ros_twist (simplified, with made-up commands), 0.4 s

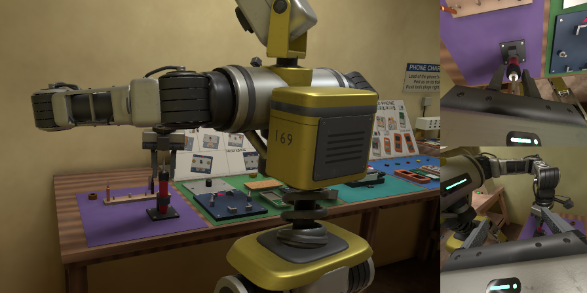R 320 -77 326, -35 91 -23, 92 38 8, 110. L 373 118 127, 0 0 -100, -46 -89 0, 36. Base. Camera -528 505 452, 82 -52 -24, -52 -85 5

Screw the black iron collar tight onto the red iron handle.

right_twist: {linear: {x: 0.000, y: 0.000, z: 0.000}, angular: {x: 0.00, y: 0.00, z: 0.00}}
right_gripper: {position: 0.110}
left_twist: {linear: {x: 0.001, y: 0.000, z: 0.001}, angular: {x: 0.00, y: 0.00, z: 1.93}}
left_gripper: {position: 0.036}
cmd_vel: {linear: {x: 0.000, y: 0.000}, angular: {z: 0.000}}
